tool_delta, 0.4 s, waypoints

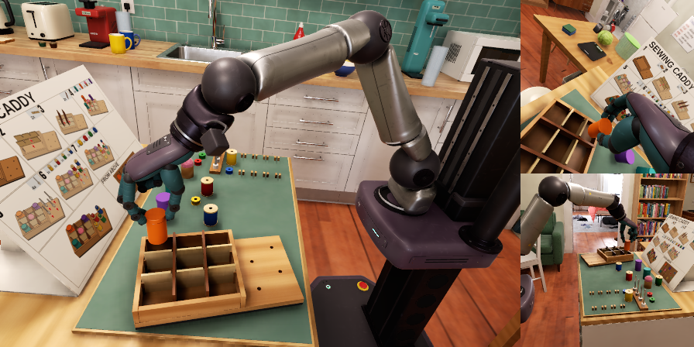R -140 330 391, 0 100 0, -98 0 -21, 26, tips 15 26 125, 23 66 125, 6 67 126, -10 43 56, -22 42 51. Base. Camera 1310, 5 52 85, 100 -10 0

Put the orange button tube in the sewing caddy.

R500499526500500500485t501517496i499492498m500492497r500499500l500500501 B500500500
